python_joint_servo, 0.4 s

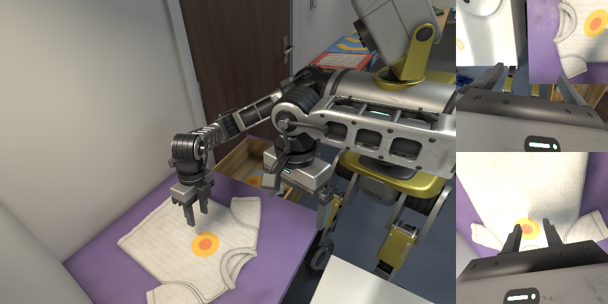R joints 60 39 -44 92 -119 107 -69, 516 -244 208, 14 2 -99, -95 -27 -14, 44. L joints 111 12 -91 90 111 -93 77, 405 -12 330, 0 0 -100, -2 -100 0, 110. Torso joints 338. Base. Camera 683 195 719, -46 -67 -58, -75 64 -15
right.servo_j([1.053, 0.679, -0.776, 1.602, -2.070, 1.873, -1.208])
right.gripper.move(0.044)
left.servo_j([1.939, 0.211, -1.595, 1.564, 1.930, -1.625, 1.338])
left.gripper.move(0.110)
torso.move(0.338)
base.move(0.000, 0.000, 0.000)

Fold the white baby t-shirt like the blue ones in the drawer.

right.servo_j([1.099, 0.762, -0.856, 1.578, -1.990, 1.817, -1.229])
left.servo_j([1.889, 0.160, -1.603, 1.525, 1.883, -1.603, 1.153])
left.gripper.move(0.094)
